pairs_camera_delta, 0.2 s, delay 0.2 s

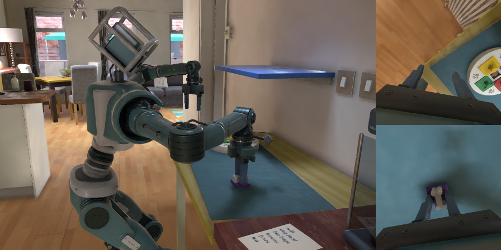R 177 176 1027, 0 97 24, 22 24 -95, 32. L 25 -91 1587, -1 97 24, 74 17 -65, 70. Base. Camera 459, 0 -97 -24

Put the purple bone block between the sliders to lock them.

R: position x=+0 y=+0 z=+0 rotation rx=+0.0 ry=+0.1 rz=-0.5 grip=-24 | L: position x=+0 y=+0 z=+0 | base forward=+0 left=+0 turn_left=+0.0
